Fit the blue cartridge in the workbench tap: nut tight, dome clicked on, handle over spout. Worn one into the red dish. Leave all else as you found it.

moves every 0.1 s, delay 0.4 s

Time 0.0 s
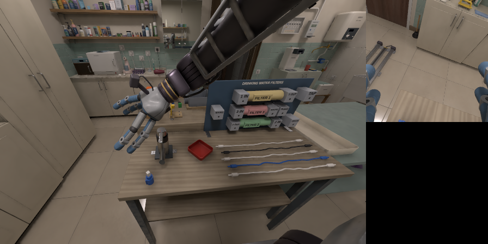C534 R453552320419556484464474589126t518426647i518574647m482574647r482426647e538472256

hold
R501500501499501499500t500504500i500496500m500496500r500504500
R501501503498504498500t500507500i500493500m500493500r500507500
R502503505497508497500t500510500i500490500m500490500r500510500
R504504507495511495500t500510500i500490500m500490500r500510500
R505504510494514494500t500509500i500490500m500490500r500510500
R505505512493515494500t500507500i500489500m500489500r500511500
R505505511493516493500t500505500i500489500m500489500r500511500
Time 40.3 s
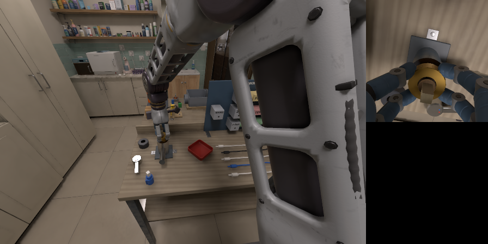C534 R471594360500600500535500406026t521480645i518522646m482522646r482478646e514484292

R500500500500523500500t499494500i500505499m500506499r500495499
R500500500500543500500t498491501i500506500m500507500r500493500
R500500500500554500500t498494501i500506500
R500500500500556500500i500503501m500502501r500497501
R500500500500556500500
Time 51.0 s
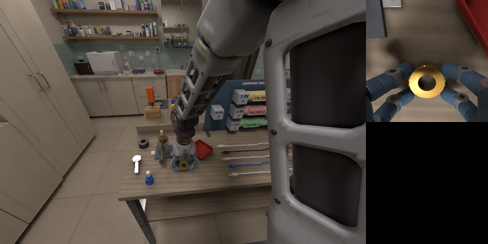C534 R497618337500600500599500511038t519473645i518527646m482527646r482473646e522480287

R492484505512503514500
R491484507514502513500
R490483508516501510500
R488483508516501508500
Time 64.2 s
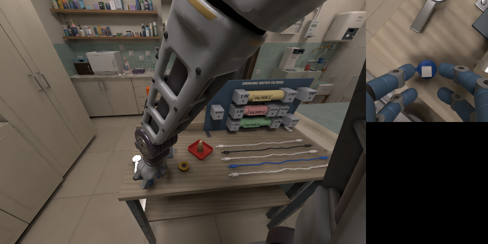C534 R465609317476595520565500576028t518478646i518522646m482521647r482479647e523474266

R500500500500499500500t500506501i500494501m500493500r500507500
Rt500509500i500491500m500494500r500505500
Rt500506500i500494500m500494500r500506500
Rt500506500i500494500m500494500r500506500
Rt500503499i500496498m500495498r500505498
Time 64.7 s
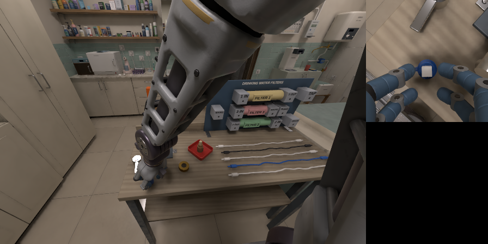C534 R465609317476595520564500576026t518479647i518521647m482520647r482480647e522474266

Rt500509497i500487495m500488495r500512495
Rt500514494i500479490m500481491r500519491
Rt500517492i500476488m500479489r500521489
Rm500483491r500517491
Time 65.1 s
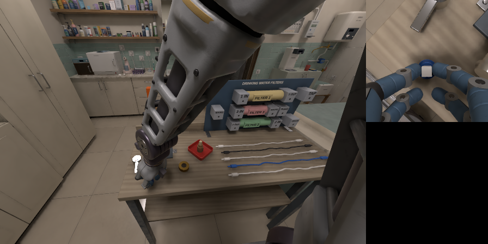C534 R465609317476595520564500577010t518487647i518514647m482513647r482487647e522474266

Rt500517492i500476488m500483491r500517491
hold
R500497500
R500494501
R501487502500499500500
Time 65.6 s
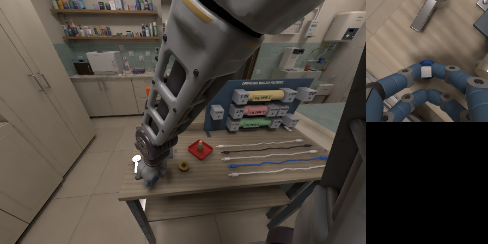C534 R465609317476595520564500577006t518489646i518511646m482505644r482495643e522474266

R502479503500497500500
R503469506500492500500
R505464511500488499500
R509463518500485499500
R513466525500484499500
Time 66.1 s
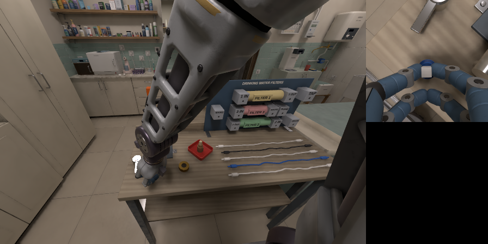C534 R466606317476595519563500577006t518489646i518511646m482505644r482495643e524474265

R516471532500483499500
R518477537500483499500
R519481539500483500500
R520484539500483501500
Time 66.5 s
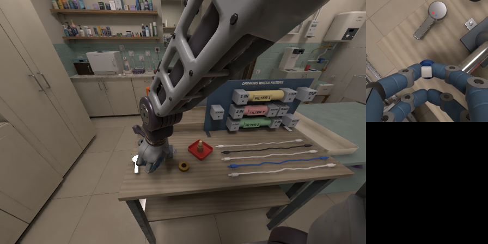C534 R468592322474595516550500586006t518489646i518511646m482505644r482495643e533472258

R520490540500483501500
R521495541500483500500
R521499541500483500500
R519500538501484500500
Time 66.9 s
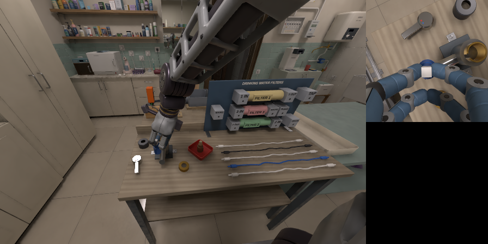C534 R475581336471595508527500596006t518489646i518511646m482505644r482495643e534472262

R514501529501488500500
R509500518501493500500
R504500509500497500500
hold
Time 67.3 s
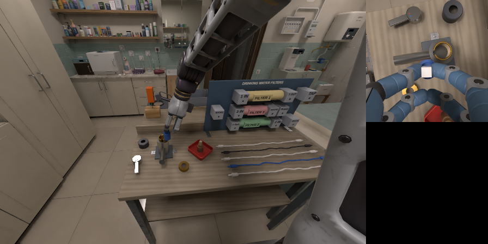C534 R484578353469595500502501600006t518489646i518511646m482505644r482495643e532475275

R500500500
hold
R499500500
R496500499500499500500
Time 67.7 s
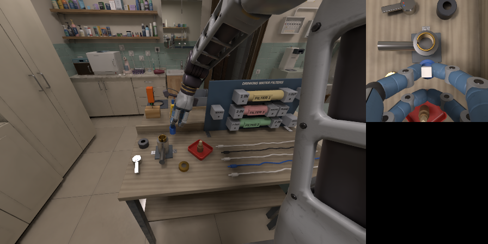C534 R488578362469595497490500599006t518489646i518511646m482505644r482495643e531477283

R491500499
R482500498500498500500
R475501497500497500500
R475502496500496500500
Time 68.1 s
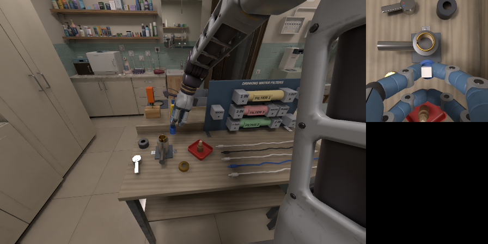C534 R488578362469595497490500599006t518489646i518511646m482505644r482495643e531477283

R480504497500497500500
R487507498
R494509499
R499510500
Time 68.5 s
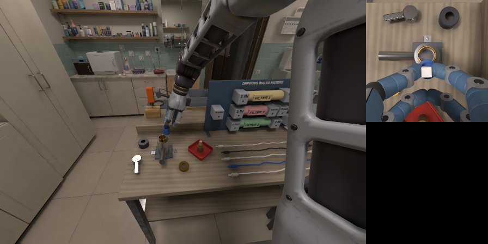C534 R480578361470595495486500599006t518489646i518511646m482505644r482495643e529478284

R500511500i500477489
R500512500
R500513500
R501513500
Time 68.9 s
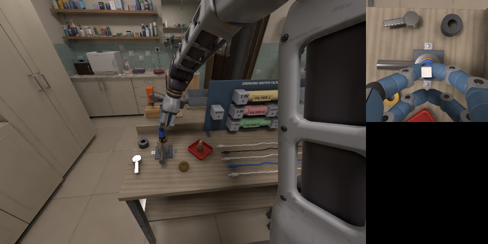C534 R475582360470595495484500599006t518489646i518511646m482505644r482495643e526479286

R501512500
R500509500
R500506501
R500503500
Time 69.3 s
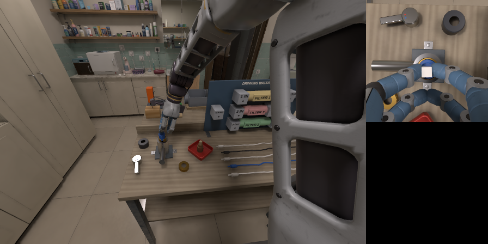C534 R475587360470595495484500599006t518489646i518511646m482505644r482495643e525480288

hold
hold
hold
R500500500500499500500t500508496i500488495m500491496r500509496
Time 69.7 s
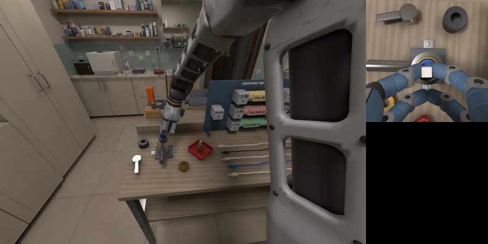C534 R475590361470595495484500599006t518489646i518512646m482505644r482495643e524481290

R500499500500498500500t500499500i500499500m500499500r500501500
Ri500501500m500501500r500499500
hold
Rt500500499i500501499m500501499r500499499
R500499500t500499500i500501500
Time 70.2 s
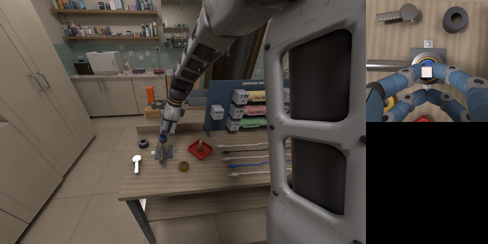C534 R475590360469595494483500599007t518489646i518512646m482506644r482494644e525481290

R500495499t500495500i500504500m500505500r500495500
R502489498500501499500t500491500i500508500m500511502r500489502
R507484493501502497500t500489500i500511500m500515502r500485502
R512484486501502494500t500489500i500512500m500516502r500484502
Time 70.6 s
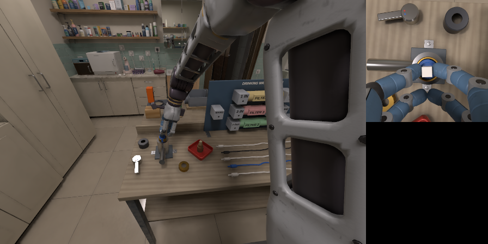C534 R475590360470595494482500598011t518487646i518514646m482507644r482492644e524481290

R518498478501503492500t500490500i500511500m500515501r500486501
R523518474501504490500i500507500m500510501r500490501
R525532472501505489500
R525539472501505489500
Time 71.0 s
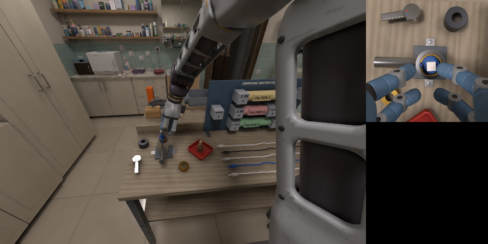C534 R478585358472596496484500599029t518477646i518522646m482519645r482481645e526479287

R524540473501504489500
R522538475501504490500
R516529481500503493500
R510519488500502495500
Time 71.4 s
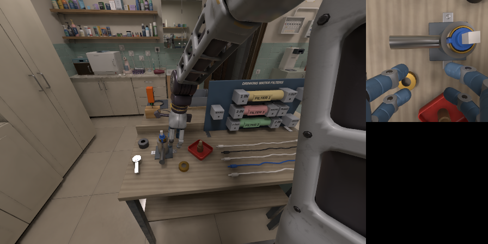C534 R488594347486599498491500600045t518469646i518531646m482530646r482470646e528477279

R504509495
R501503499
hold
hold
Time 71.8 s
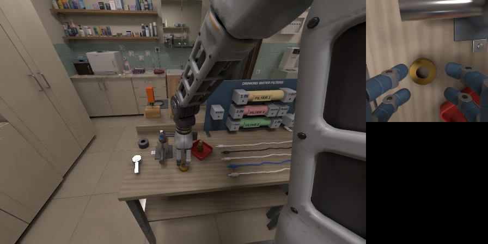C534 R496608338498600500495500600046t518469646i518531646m482531647r482469646e526477280

R500503499
R500506499
R500511498
R500515498
R500517499
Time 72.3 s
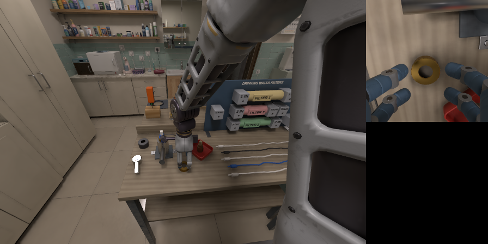C534 R497610337500600500496500600046t518469646i518531646m482531647r482469646e525477281

R500516500
R500512500
R500507500
R500503500
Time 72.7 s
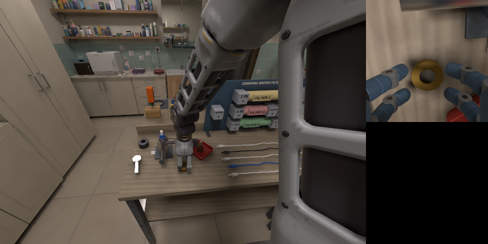C534 R497615337500600500496500600046t518469646i518531646m482531647r482469646e524478284

hold
hold
hold
Rt500503500i500497500m500497500r500503500
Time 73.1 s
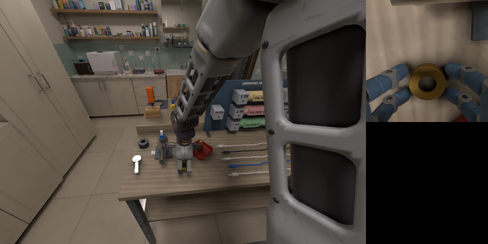C534 R497619337500600500496500600046t518469646i518531646m482531647r482469646e522480288

Rt500506500i500493500m500493500r500507500
Rt500509500i500490500m500490500r500510500
Rt500505500i500496500m500496500r500504500
Rt500511497i500484495m500484495r500516495
Rt500526488i500463481m500462481r500537481
Rt500539477i500448463m500447462r500552463
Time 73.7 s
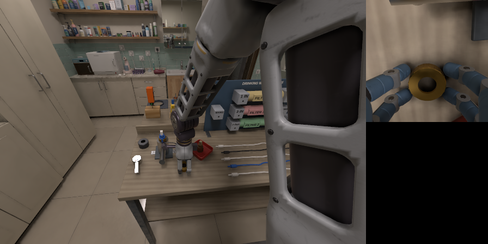C534 R497620337500600500496500600038t518473646i518527646m482527647r482473646e522480288

Rt500540475i500447461m500447460r500553460
R500498500t499538476i500448462m500448461r500552461
R500495500t499537477r500552462
R499490501500498500500t498537478
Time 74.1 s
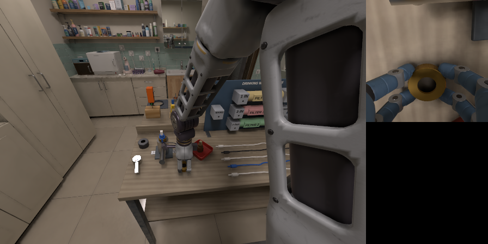C534 R497620337500600500496500600027t519478645i518522645m482522646r482478645e522480288

R497484502500495500500
R494478505500491500500
R492476507500487500500
R492475508500484500500
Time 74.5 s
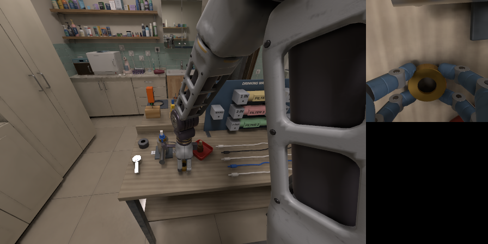C534 R497618337500600500496500600026t520480644i518522645m482521645r482479645e522480287

R491474508500482500500
R491474509500482500500
R490475509500483500500
R490476510500483500500
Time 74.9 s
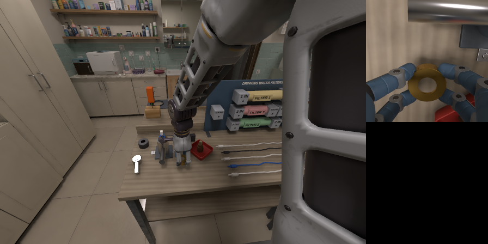C534 R494609339500600500480500598026t520480644i518522645m482521645r482479645e524478282

R488476511500483500500
R487478512500483500500
R485480513500482500500
R485481514500482500500
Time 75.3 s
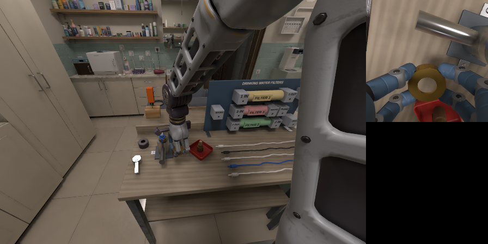C534 R490598343500600500456500590026t520480644i518522645m482521645r482479645e525477279

R485481514500483500500
R484483515500483500500
R483487516500483500500
R482491517500483500500
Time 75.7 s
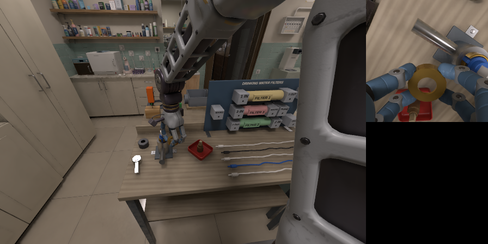C534 R484589348500600500433500575026t520480644i518522645m482521645r482479645e525477278

R481496517500483500500
R483499515500486500500
R489500511500491501500i501448462m501448461r501551462
R494500506501495501500i501448462m501448461r501551462
